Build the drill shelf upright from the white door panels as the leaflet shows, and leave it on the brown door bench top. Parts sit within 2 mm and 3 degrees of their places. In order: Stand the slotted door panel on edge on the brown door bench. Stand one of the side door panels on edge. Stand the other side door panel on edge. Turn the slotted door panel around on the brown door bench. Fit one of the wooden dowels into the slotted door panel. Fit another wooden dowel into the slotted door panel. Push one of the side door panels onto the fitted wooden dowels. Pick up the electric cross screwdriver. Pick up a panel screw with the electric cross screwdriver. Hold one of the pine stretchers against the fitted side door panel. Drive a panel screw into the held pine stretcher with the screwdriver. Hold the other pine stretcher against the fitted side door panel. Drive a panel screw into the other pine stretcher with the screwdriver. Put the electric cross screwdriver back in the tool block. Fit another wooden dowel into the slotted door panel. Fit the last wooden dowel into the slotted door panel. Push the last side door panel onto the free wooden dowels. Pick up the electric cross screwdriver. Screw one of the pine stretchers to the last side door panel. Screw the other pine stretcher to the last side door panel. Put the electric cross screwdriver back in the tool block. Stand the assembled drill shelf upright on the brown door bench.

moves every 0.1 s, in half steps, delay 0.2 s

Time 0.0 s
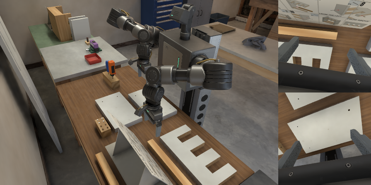C537 R505680521500600500459500591110e463591563 L513684420500600500459500591110e568596399

hold
R500496500 L500496500
R500486500e500486500 L500486500e500486500
R500470500e500470500 L500470500e500470500
R500456502e500458500 L500456502e500458500
R500448502e501450504 L500446502e502452502
R500446502e501450504 L500446500e502450502
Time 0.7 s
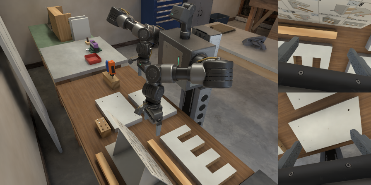C537 R505677521500600500459500591110e464588563 L513681420500600500459500591110e568593399

R500450500e500452502 L500450500e500450502
R500454500e500454500 L500454500e500454500
R500456500e500456500 L500456500e500456500
R500458500e500458500 L500458500e500458500
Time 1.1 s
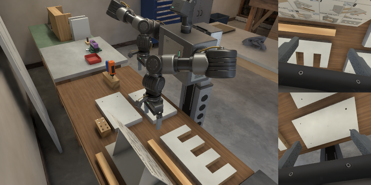C537 R505666521500600500459500591110e464578563 L513670420500600500459500591110e568584399

R500458500e500458500 L500458500e500458500
R500460500e500458498 L500460502e500458500
R500458500e500456498 L500456502e500456500
R500456502e500456498 L500456500e500456500
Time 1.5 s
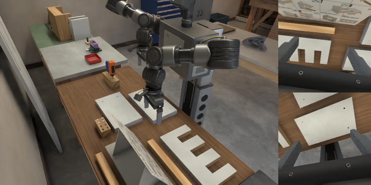C537 R505657521500600500459500591110e464569563 L513662420500600500459500591110e568575399

R500458502e500458498 L500458500e500458498
R500468500e497464494 L500468500e497464496
R500482500e497478494 L500482500e498476498
L500494500e500490498
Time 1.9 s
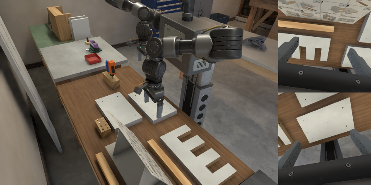C537 R505649521500600500459500591110e464560563 L513653420500600500459500591110e568566399

hold
hold
hold
hold
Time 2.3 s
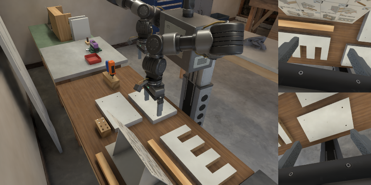C537 R505647521500600500459500591110e463557562 L513651420500600500459500591110e568563399

hold
L502498498
L506496491
L512494486
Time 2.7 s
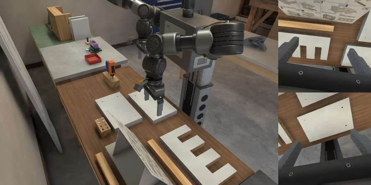C537 R505646521500600500459500591110e463557563 L513651420500600500459500591110e568563399

L515492481498500502500e524492499
L520490476e531488500
L525486471e538488499
L531486468500502502500e544490498
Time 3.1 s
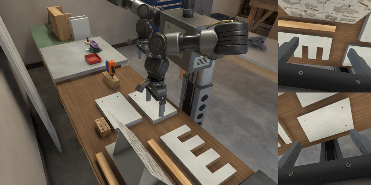C537 R505647521500600500459500591110e463557563 L515650417499600500459500591110e571563398

L534486465e550492497
L538486464501502504500e557494497
L542488464503502504500e562496496
L546490465503504506500e567500498
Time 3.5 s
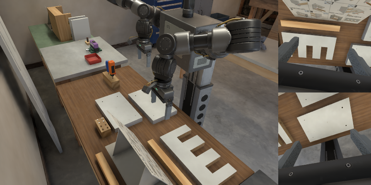C537 R505646521500600500459500591110e463557563 L521647410498600500459499591110e579561398

L549492466505504505500e571504497
L551496470507506507500e575510498
L550500474508506509500e575516500
L549506479510508510500e577526500
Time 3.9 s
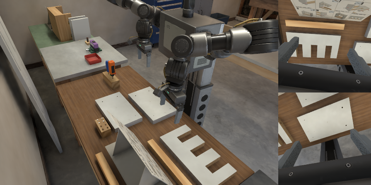C537 R505646521500600500459500591110e463557563 L530645403494600503462494592110e593561397

L548512487510510512500e575532500
L544518494513514514500e573540498
L537524503515516513500e564548496
L529528511517518515500e558556495
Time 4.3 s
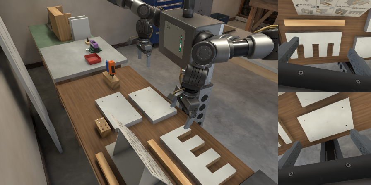C537 R505646521500600500459500591110e463557563 L540647399486598512469484594110e609566396

L518532519516522519500e552564496
L510536529516526521500e546568495
L501538538517530523500e533574494
L490536545519532525500e521580490
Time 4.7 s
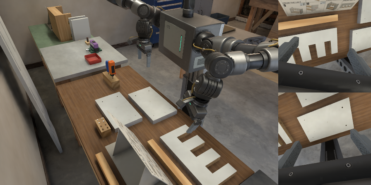C537 R505647521500600500459500591110e463557563 L545653401476594526485471594110e621577395

L477536553517536527500e508584488
L467532561516540530500e495582487
L460528567514542532500e483576487
L454520570514544532500e473574487
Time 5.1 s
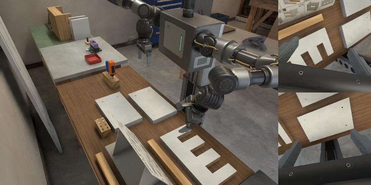C537 R505646521500600500459500591110e463557563 L543660411469584543514459590110e626593394

L452514568510544533500e463564485
L449510567504546534500e452554485
L449506563500546533500e444542486
L451502554496544531500e438532483
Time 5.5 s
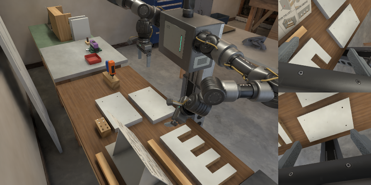C537 R505646521500600500459500591110e463557563 L534664425467573560549459577110e621608391

L451500544491544530500e437518488
L454500535487542529500e435510488
L456496527483540528500e437502492
L459494520481538526500e437492492
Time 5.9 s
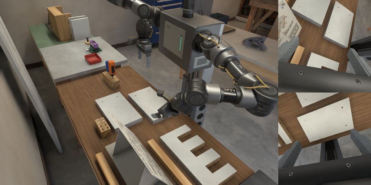C537 R505646521500600500459500591110e463557563 L525665434471568567576473560110e609615388

L460494516478538524500e438482493
L462492513476538525500e440472493
L465490509476536523500e444466494
L470488504475534521500e451464497
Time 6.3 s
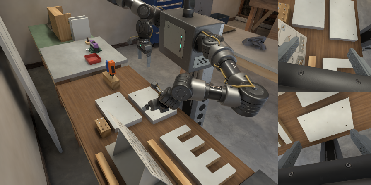C537 R505647521500600500459500591110e463557562 L516664439478572565594498535110e595614387

L473488499475532517500e451460497
L475488497477532517500e455458500
L477486494476530515500e458456504
L480486490476528513500e462458505
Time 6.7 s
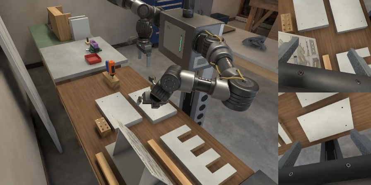C537 R505646521500600500459500591110e464557563 L510662440481580557598515511110e585607386

L484484489478524510500e469460506
L485484487479522510500e475458507
L487486486481520510500e479458508
L489486486481518508500e481460508
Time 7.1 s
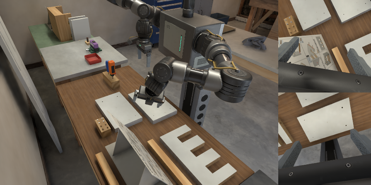C537 R505646521500600500459500591110e463557563 L506659438484586548596524489110e577598387

L491486485483516507500e487468507
L492488487485514505500e487472507
L494490489489512504500e491476506
L496490491490508502500e491478506
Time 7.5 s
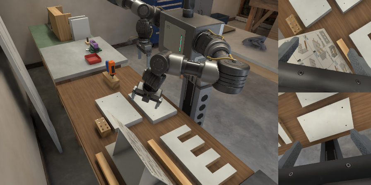C537 R505647521500600500459500591110e463557563 L504656435484591539592527474110e574590389

L497492493492506501500e494484503
Le496488503
L500498498
hold
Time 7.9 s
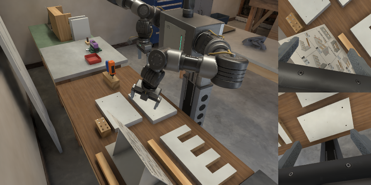C537 R505646521500600500459500591110e463557563 L503654433485593534590527467110e572586390

hold
R500500500 L500500498500502500500
R497504496500508498500 L495500493498506502500
R497508493499516496500 L487500486495512507500
R491516485497528493500 L476500472492524512500
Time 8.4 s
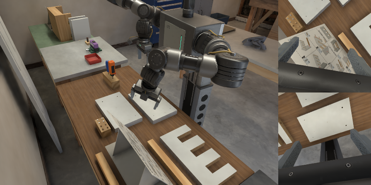C537 R505646521500600500459500591110e463557563 L503654433485593534590527466110e572585390

R488522480496540489500 L466500460488534514500
R485526474495550485500 L456498449487542517500
R484528470495554485500 L450498442486546521500
R482530469495558483500 L448498439484548523500
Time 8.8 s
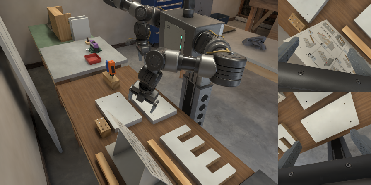C537 R504649519505600498476503597110e460562564 L498654427483593532582531452110e570585391

R484530468495558483500 L449498436482550524500
R484530468495558485500 L449498436482550522500
R482530467493558485500 L448498439482552522500
R482530467493560485500 L448498439482552524500
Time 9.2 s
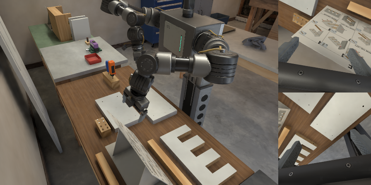C537 R500655512514599491516507599110e454572566 L488654416480594529556535425110e564583392

R480530467495558483500e481544518 L448498439484550523500e465486517
R482528467495558483500 L453498446486544521500
R480528467493558483500 L460496453485540519500
R480528469493558485500 L471496465488530514500
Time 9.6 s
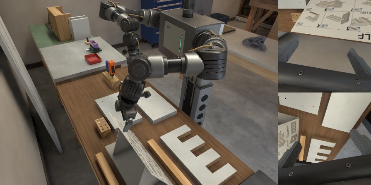C537 R496661506519596480554506584110e450582569 L478654403475593527520532408110e557581396

R480530469495558485500 L479498475492520510500
R480530467495558485500
R480530467495558483500 L497500494
R478528468495558485500 L500500500500500500500
